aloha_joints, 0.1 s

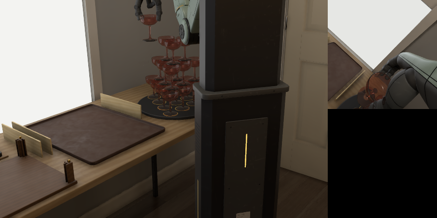R joints -4 30 113 26 -111 -25, 624 131 1240, 0 1 -100, 71 70 0, 75, tips 20 8 149, 31 103 150, 8 102 150, -13 52 68. Torso joints 839. Camera -1223 453 1509, 92 -19 -35, -21 -98 -3
[-0.063, 0.519, 1.977, 0.445, -1.943, -0.436, 0.65, 0.020, 0.008, 0.149, 0.031, 0.103, 0.150, 0.008, 0.102, 0.150, -0.013, 0.052, 0.068, 0.839]

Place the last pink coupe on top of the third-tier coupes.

[-0.009, 0.590, 1.925, 0.414, -1.949, -0.400, 0.53, 0.020, 0.021, 0.149, 0.030, 0.096, 0.150, 0.008, 0.095, 0.149, -0.013, 0.051, 0.068, 0.839]
